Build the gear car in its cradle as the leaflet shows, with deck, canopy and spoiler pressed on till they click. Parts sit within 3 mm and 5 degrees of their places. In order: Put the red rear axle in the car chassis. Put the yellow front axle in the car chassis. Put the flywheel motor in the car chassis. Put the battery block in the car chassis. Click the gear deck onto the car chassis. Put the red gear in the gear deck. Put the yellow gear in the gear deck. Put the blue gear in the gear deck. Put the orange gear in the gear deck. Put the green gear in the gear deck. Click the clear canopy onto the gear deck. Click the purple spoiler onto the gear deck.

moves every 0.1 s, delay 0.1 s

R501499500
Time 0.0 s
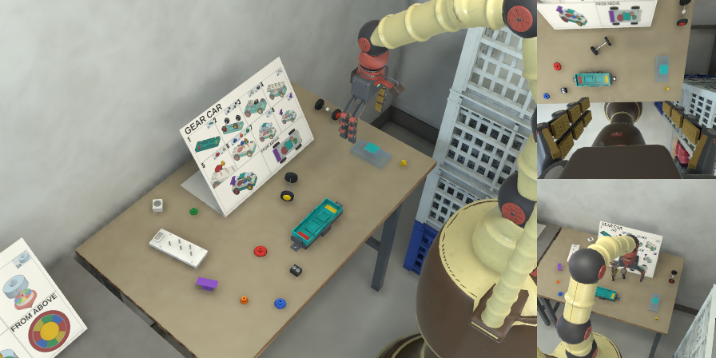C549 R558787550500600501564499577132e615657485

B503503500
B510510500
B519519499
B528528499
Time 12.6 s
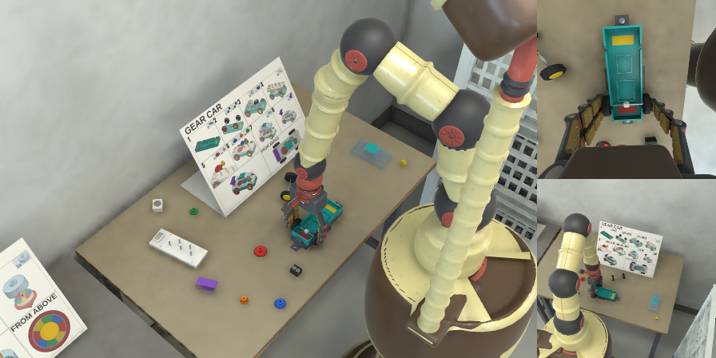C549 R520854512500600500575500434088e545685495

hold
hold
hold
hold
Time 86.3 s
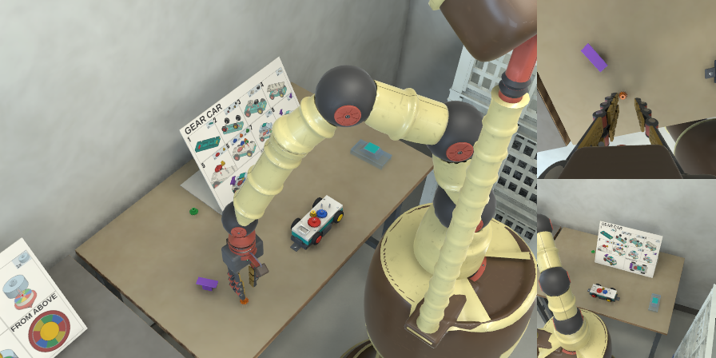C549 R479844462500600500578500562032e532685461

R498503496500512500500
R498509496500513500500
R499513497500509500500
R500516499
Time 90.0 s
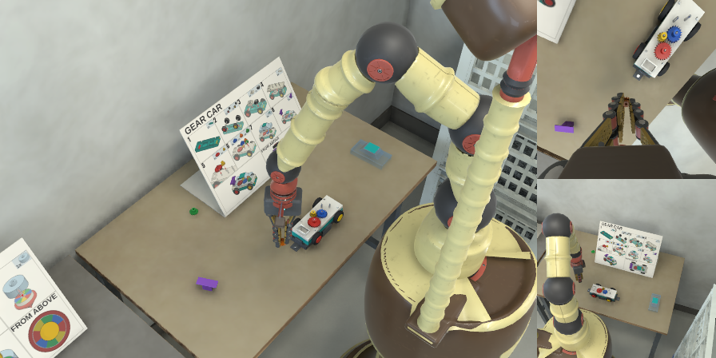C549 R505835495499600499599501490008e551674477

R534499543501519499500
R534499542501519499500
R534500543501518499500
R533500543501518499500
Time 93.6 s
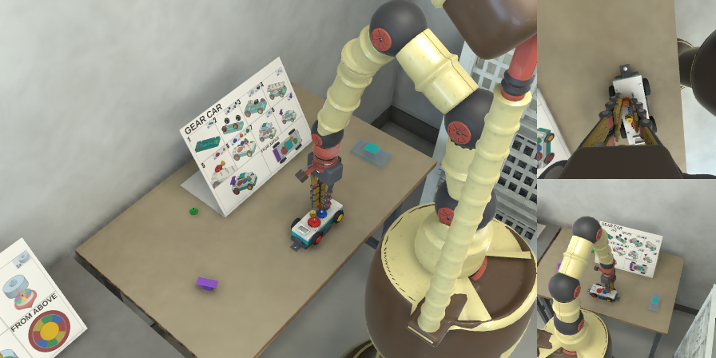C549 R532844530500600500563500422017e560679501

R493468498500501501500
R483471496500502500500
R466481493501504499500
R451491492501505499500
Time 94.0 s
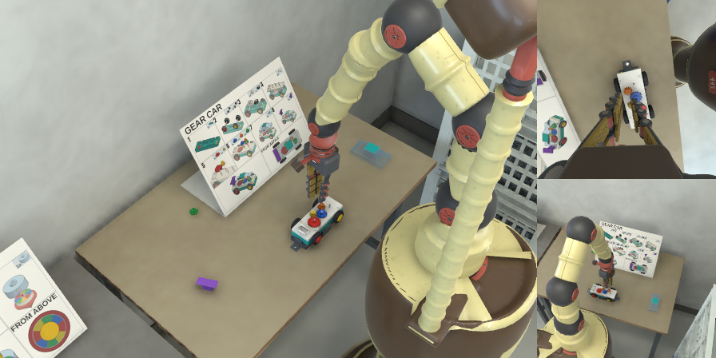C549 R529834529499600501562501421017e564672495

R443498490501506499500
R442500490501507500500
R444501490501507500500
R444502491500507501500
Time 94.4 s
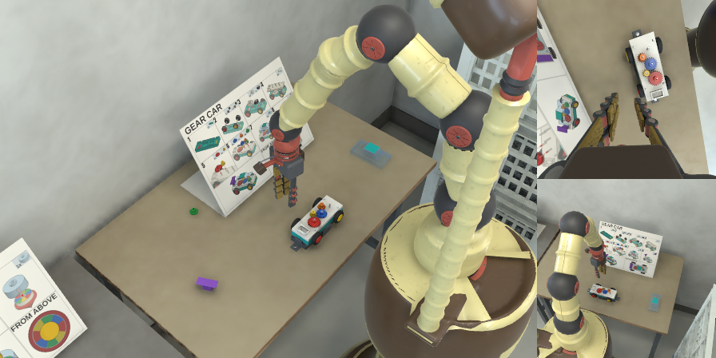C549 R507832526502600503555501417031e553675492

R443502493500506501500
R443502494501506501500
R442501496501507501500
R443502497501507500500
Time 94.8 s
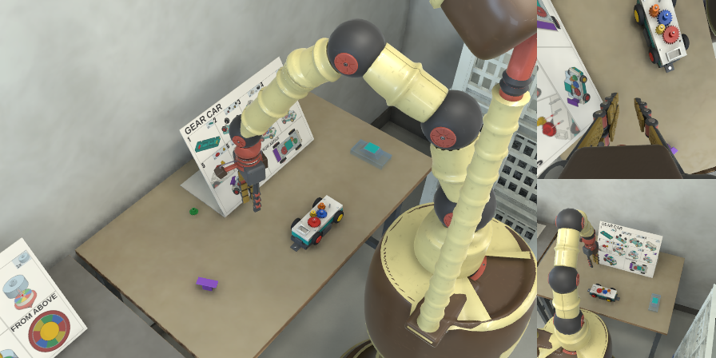C549 R480834523503600504546502411031e539682491

R442501499501507500500
R443501502501507500500
R445502510501508501500
R449505519501509501500
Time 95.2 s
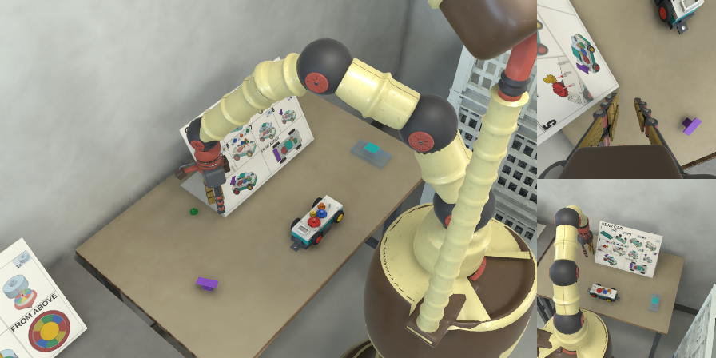C549 R456835524505600505537503407031e526692490

R459510527501509501500
R470515530501507500500
R484518523501505501500
R494517512
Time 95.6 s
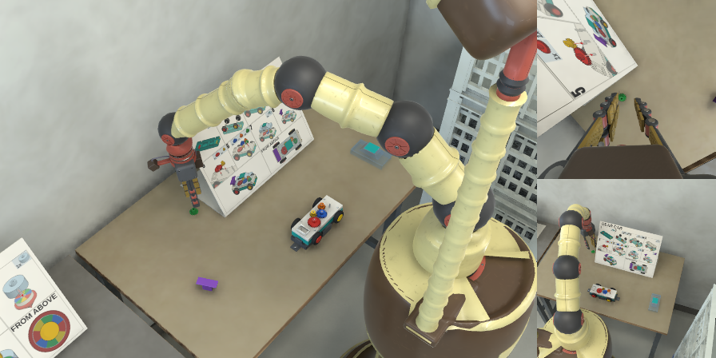C549 R441839533506600505527503404031e515707496

R501509504501501501500
hold
R502498500
R501499500
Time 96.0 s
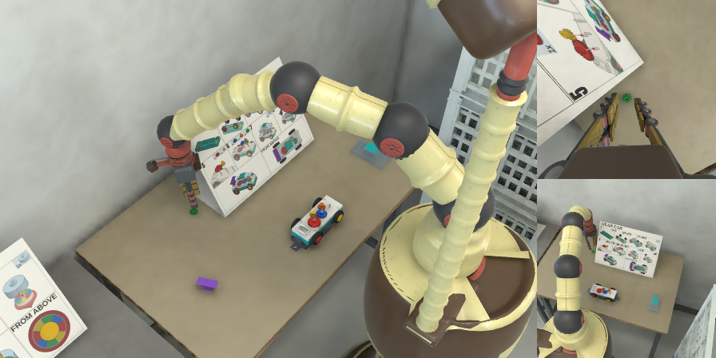C549 R439844536506600506524504403031e513712497

R501501500
R499508500498500500500
R498515500496500500500
R498519500
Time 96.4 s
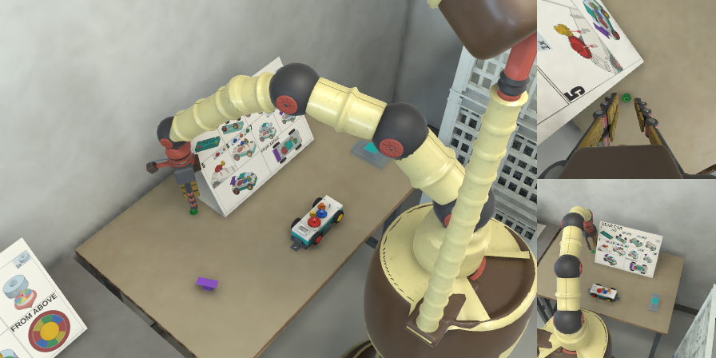C549 R439845536506600505524503403031e512713498

R500518500
R502515499500500500500
R502511500
R501505500
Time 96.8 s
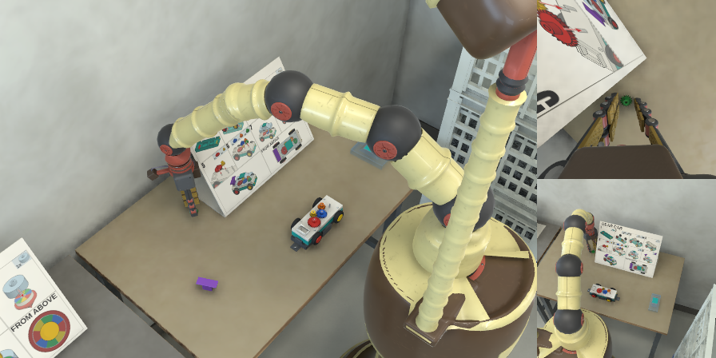C549 R438854536507600502524500403031e510719500

hold
hold
R502498500500500500468
hold
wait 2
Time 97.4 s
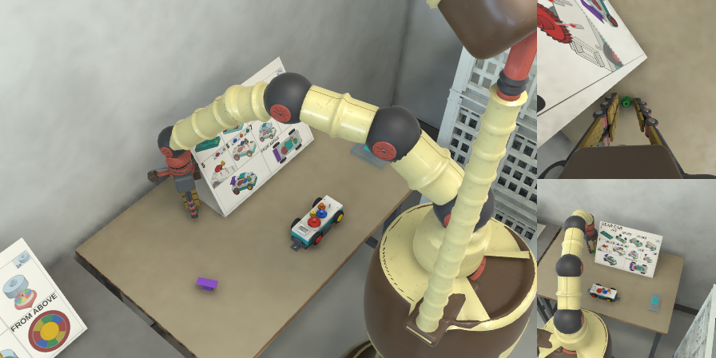C549 R438855536507600502524500403031e509721500

hold
hold
hold
hold
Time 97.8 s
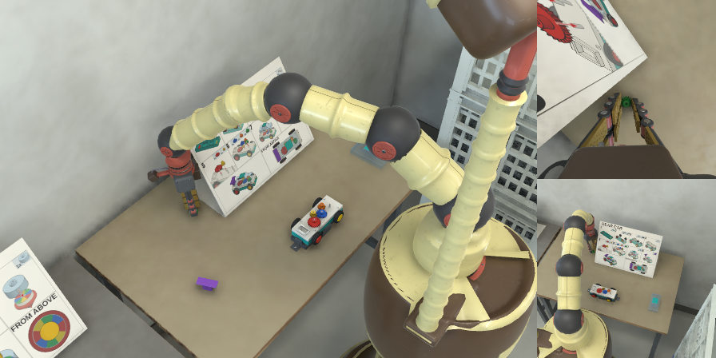C549 R438855536507600502524500403016e509721500

hold
hold
hold
hold
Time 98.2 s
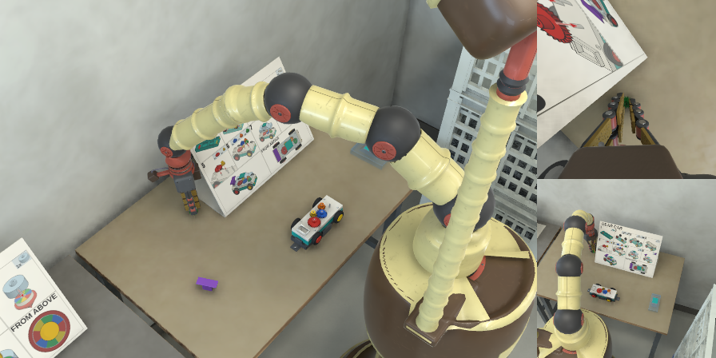C549 R438855536507600502524500403009e509721500

R501493500
R501485500
R503474496
R508466490
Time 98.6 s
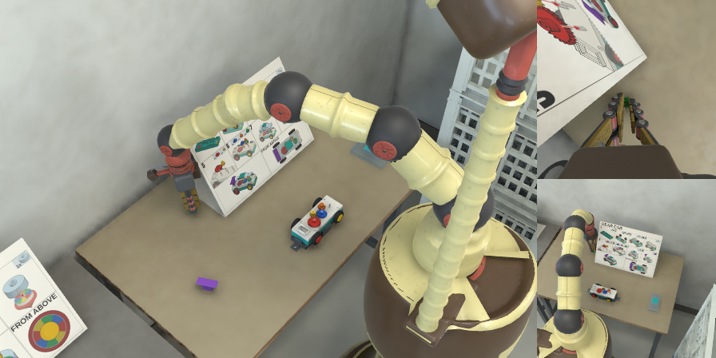C549 R438853536507600502524500403008e510719500

R518463484500503501500
R531466479499506501500
R544473481499508501500
R552479489499510500500
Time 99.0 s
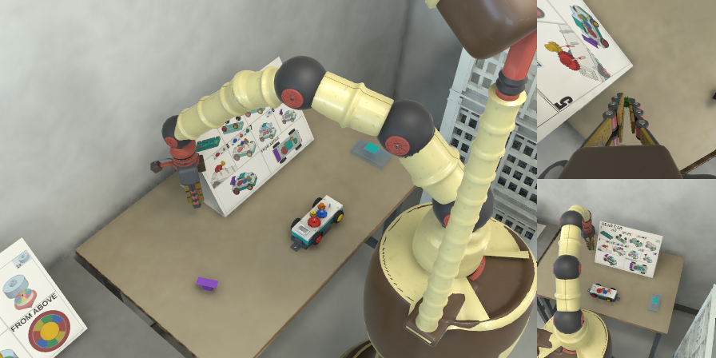C549 R444840530505600502520501402008e517705495

R556485496499511500500
R557491499499510500500
R558494499499510500500
R558495500500510500500
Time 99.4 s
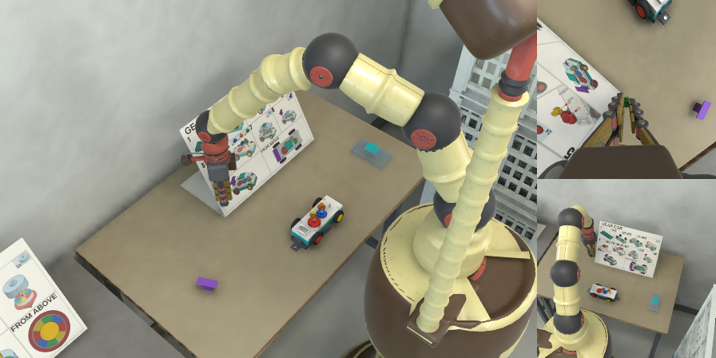C549 R465834526503600501507501400008e530690493

R558494502500510500500
R558494502500509500500
R558494503500510500500
R558495504500510500500
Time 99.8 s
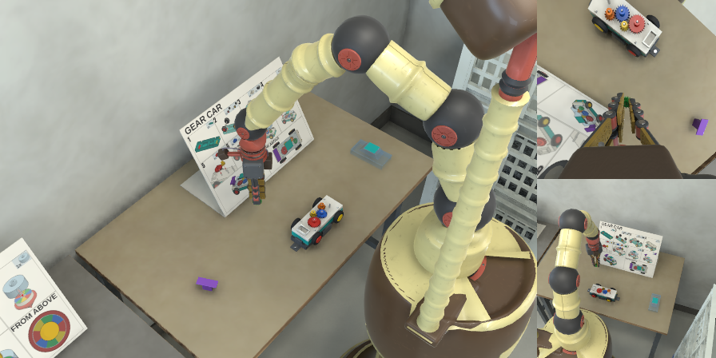C549 R489832526502600500493500400008e543681493

R558495504500510500500
R558496505500509500500
R558497505500509500500
R557498506500509500500
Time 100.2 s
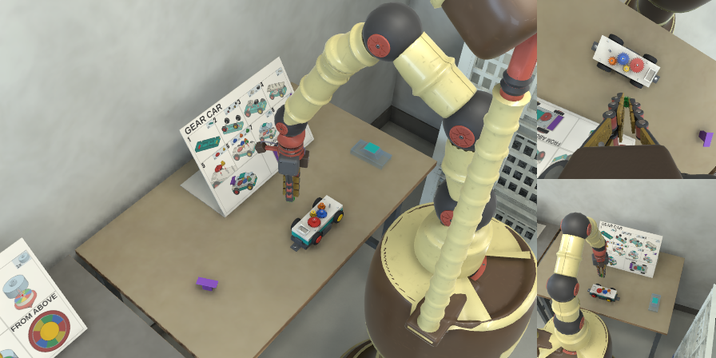C549 R509831527500600500481500402008e557674493

R553502506500509500500
R546509505501507499500
R532515503501505499500
R516518501
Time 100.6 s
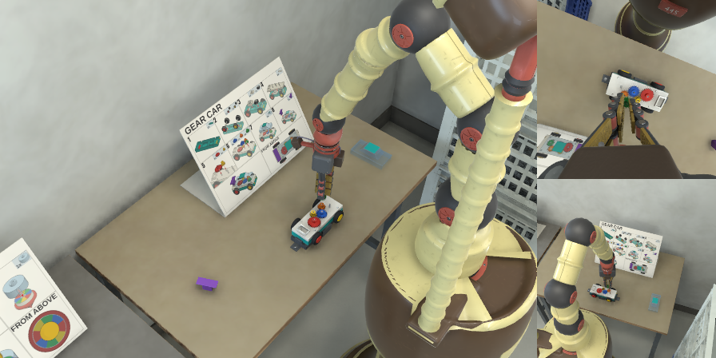C549 R531832529499600499469499405008e568671494

R505515501
hold
hold
hold
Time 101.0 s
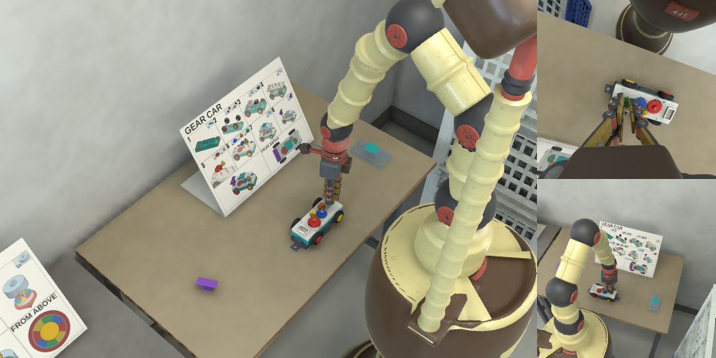C549 R537839530500600500466500406008e566674498

hold
hold
R500502501
R499505501
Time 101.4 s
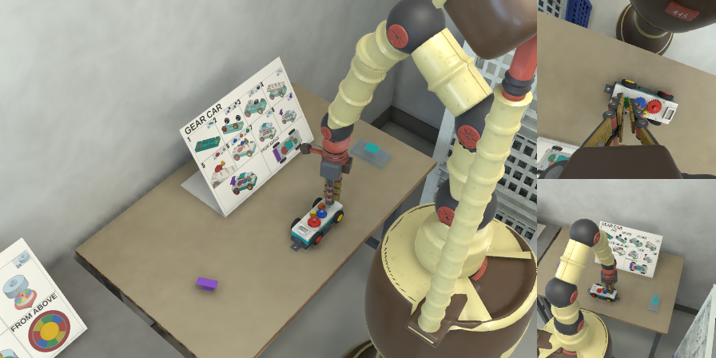C549 R537838530500600500466500406008e566674497

R500506500
R501505500
R502506499
R502509499500501500500
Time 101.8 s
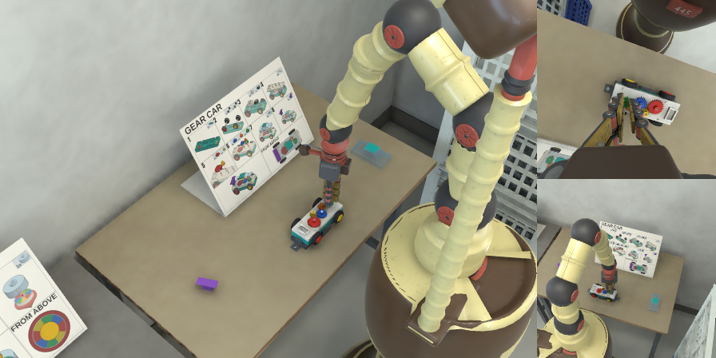C549 R537840530500600500466500406008e565675499

R502511499500504500500
R502512499499508500500
R502512499499511500500
R503513499500513500500
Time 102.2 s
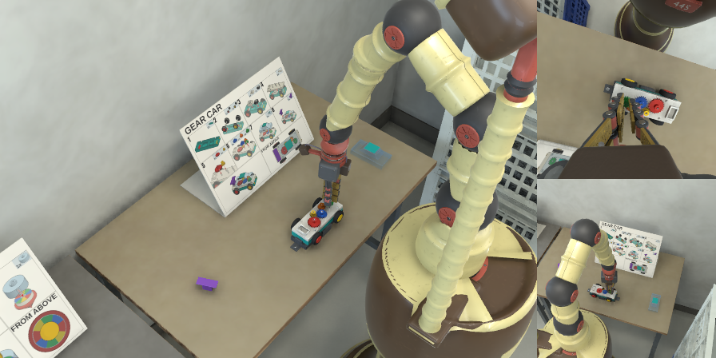C549 R537840530500600500461500408008e565676499

R503514498500513500500
R503514498500512500500
R503514498500508500500
hold
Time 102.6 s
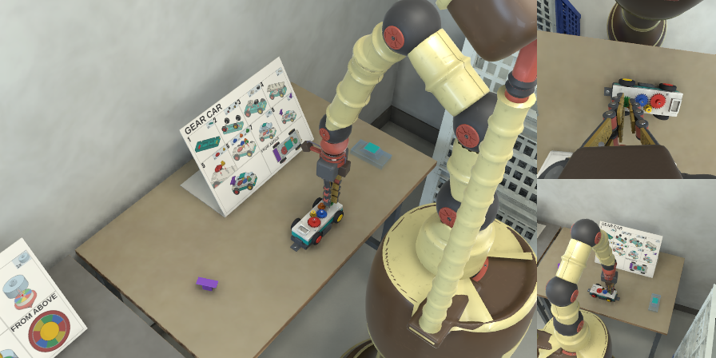C549 R537841531500600500446500416008e564676500

hold
hold
R503506498
R503499498
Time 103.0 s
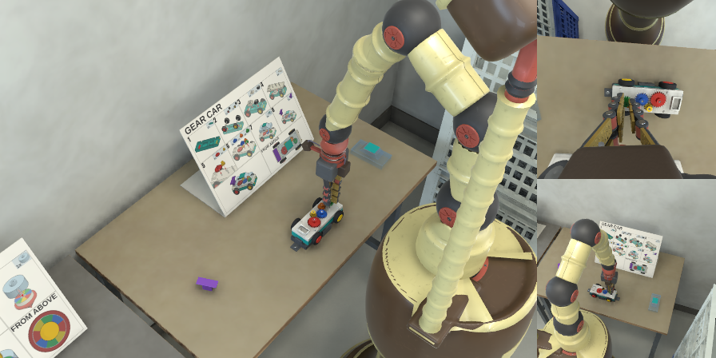C549 R537841531500600501444501417008e564676500

hold
R502502498
R502505499
R502508499
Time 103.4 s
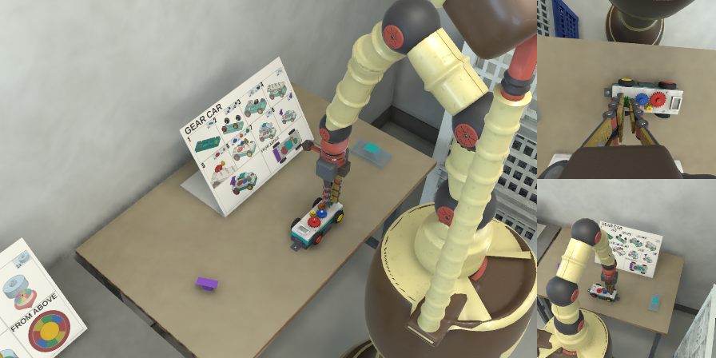C549 R537840531500600500444500417008e565676499

R502510499499496500500
R502511499499492500500
R502512499500489500500
R502513498500488501500
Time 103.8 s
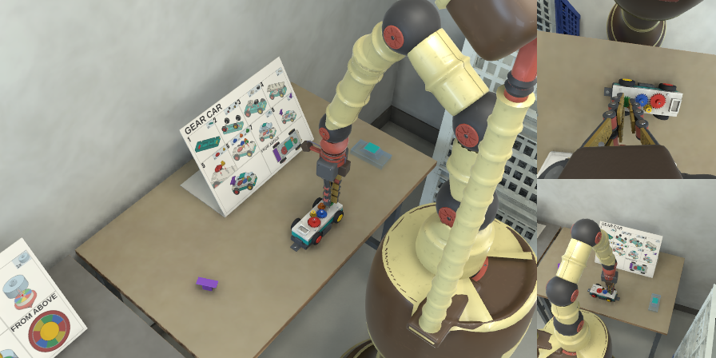C549 R537841531500600500449500414008e564676500

R502514499500487501500
R502514499500488501500
R502515499500492500500
hold
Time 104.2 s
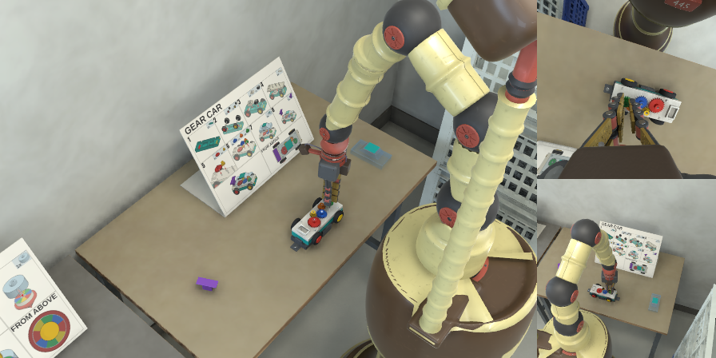C549 R537841531500600500462500407008e564676500

hold
R503506499
R503499499
R502499499
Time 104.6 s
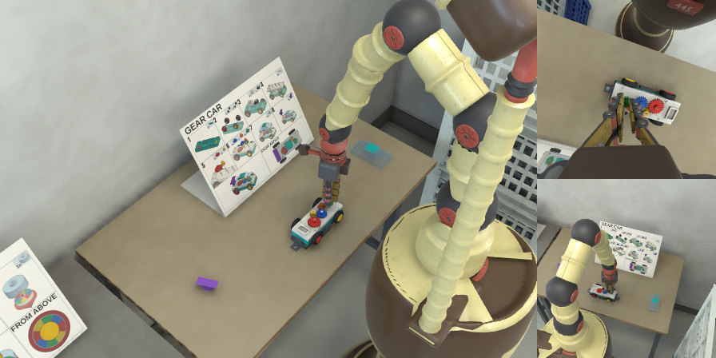C549 R537840531500600500465500406008e564676500

R502502499
R501505499
R501508499
R501510499500504500500
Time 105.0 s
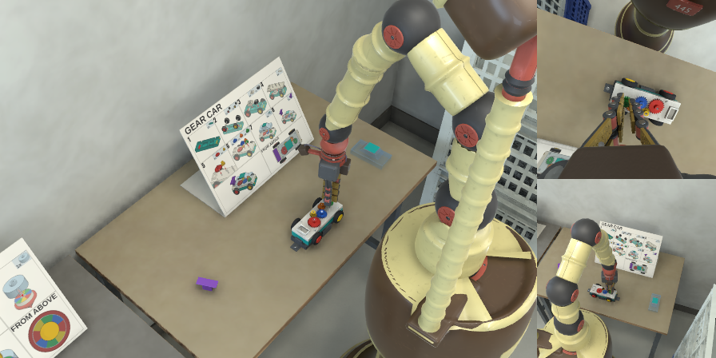C549 R537841531500600500465500406008e565676499

R501511499500508500500
R501512499500511500500
R502513499500512501500
R502514499500512501500
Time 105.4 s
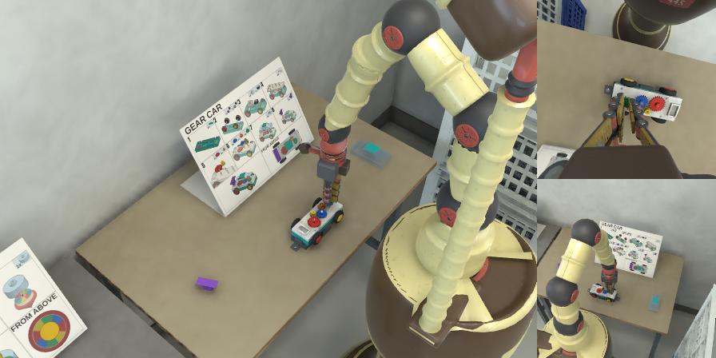C549 R537841531501600500457500410008e564676500

R502515499500512501500
R501515498500508500500
hold
hold
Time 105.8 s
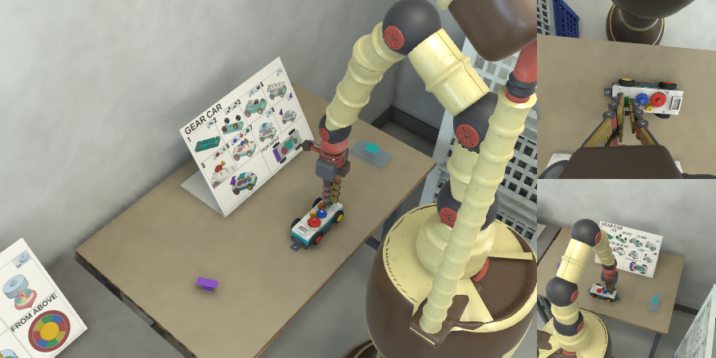C549 R537841531500600500444501417008e564676500

hold
R502506498
R502499498
hold
R503502498
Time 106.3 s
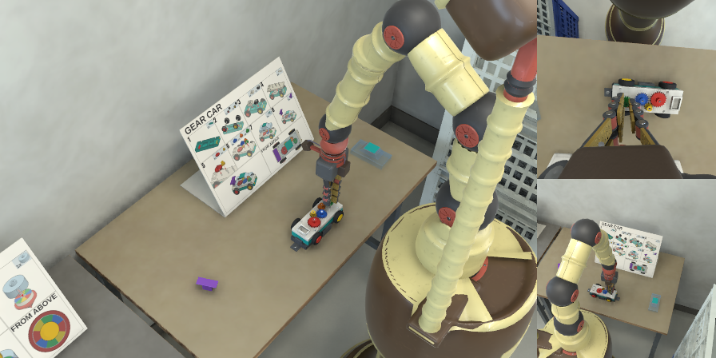C549 R537840531500600500444500417008e565676499

R504505498
R503508498
R503510498500496500500
R503511498499492500500
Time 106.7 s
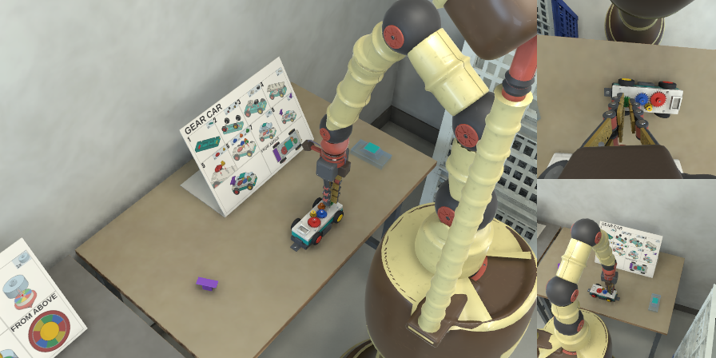C549 R537841531499600501444500417008e565676499

R503512498499489500500
R503513498500488500500
R503514498500487500500
R504515498500488500500
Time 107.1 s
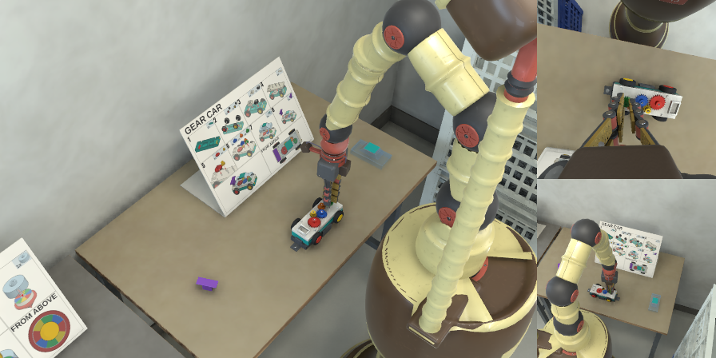C549 R537841531499600500453500412008e564676500

R504515498499492500500
hold
hold
hold
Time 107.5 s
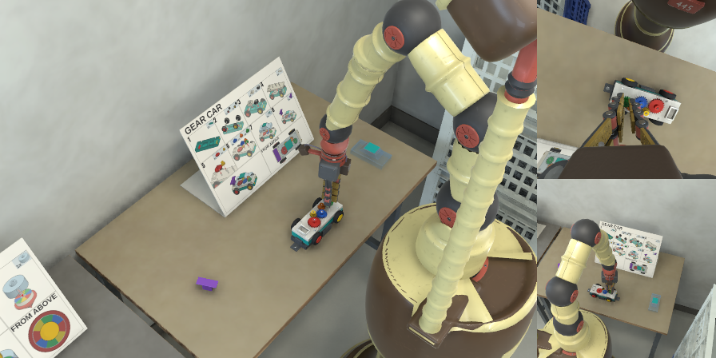C549 R537841531499600500465500406008e564676500

R504506498
R504499498
R503499499
R503502500
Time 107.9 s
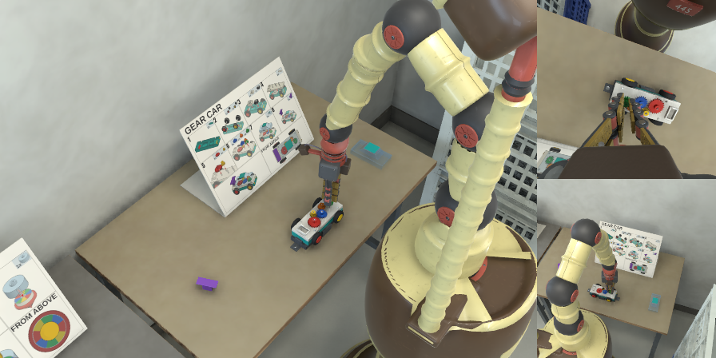C549 R537840531500600500466500406008e565676499

R502505500
R502508500501501500500
R502510500501504500500
R502511500500508500500
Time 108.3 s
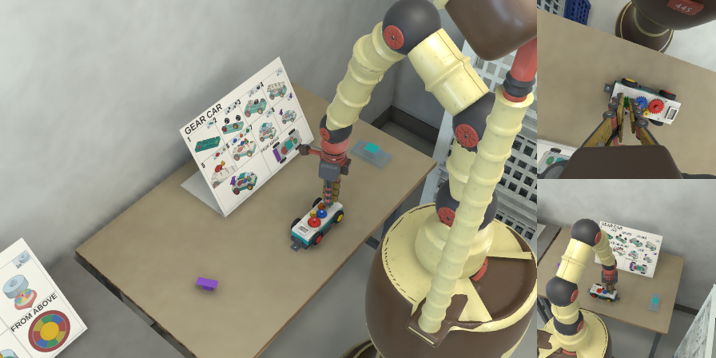C549 R537841531500600500465500406008e565676500

R502512500500511500500
R502513500500512500500
R503514500500512500500
R503514499500512500500
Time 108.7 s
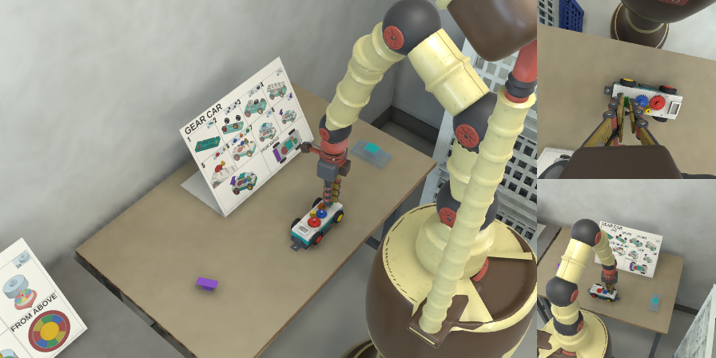C549 R537841531500600500454500411008e564676500

R503515499500508500500
hold
hold
R502506499
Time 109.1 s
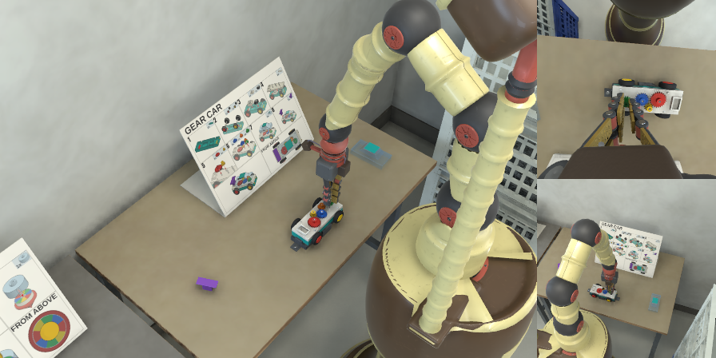C549 R537841531500600500444500417008e564676500

R502499499
R502499498
R501502497
R501505497
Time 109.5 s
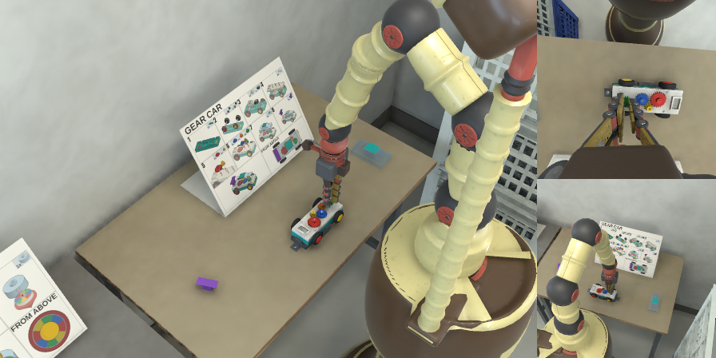C549 R537840531500600500444500417008e565676499

R501508498
R501510498500496501500
R501511498500492501500
R501512498500489500500
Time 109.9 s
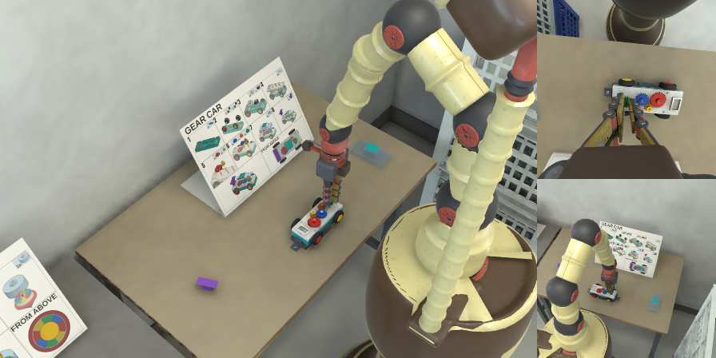C549 R537841531500600501447500415008e564676500

R501513498499488500500
R501514498499488500500
R502515498500488501500
R502515498500492501500
